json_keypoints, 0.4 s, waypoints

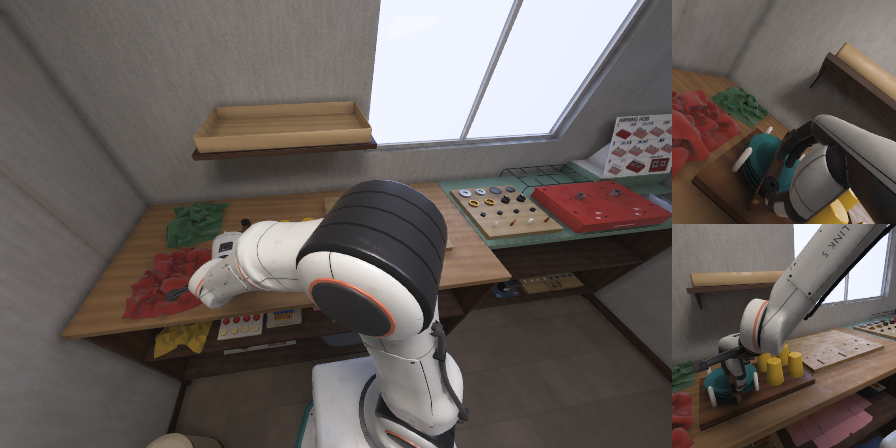R 507 412 974, 33 5 -94, 93 16 34, 52, tips 23 27 177, 34 100 178, 9 100 178, -14 57 94, -31 56 84. Base. Head -8 45. Camera 21 146 1590, 70 -10 -70, -14 -99 0
{"arm": {"points": [467.3, 405.8, 1086.8, 473.9, 406.0, 961.7, 540.7, 417.5, 986.0], "thumb": [22.6, 26.5, 177.4], "index": [33.8, 99.7, 177.5], "middle": [8.7, 100.1, 178.0], "ring": [-14.1, 57.1, 93.7], "little": [-30.6, 55.7, 84.3]}, "base": [0.0, 0.0, 0.000], "head": [-0.141, 0.780]}

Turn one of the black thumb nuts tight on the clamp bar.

{"arm": {"points": [466.0, 410.5, 1086.9, 481.3, 412.8, 965.0, 530.9, 421.1, 983.1], "thumb": [24.4, 40.0, 175.2], "index": [33.8, 99.8, 177.5], "middle": [8.7, 99.7, 177.7], "ring": [-14.2, 57.4, 93.4], "little": [-29.6, 55.7, 84.0]}, "base": [0.1, 0.0, 0.000]}
